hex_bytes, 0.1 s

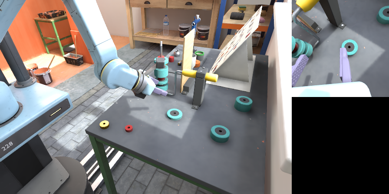R 40 349 515, 77 58 25, 31 0 -95, 72. Camera 452, -3 58 81, 100 5 0

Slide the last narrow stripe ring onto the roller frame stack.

7B889D88A7BD80D826000
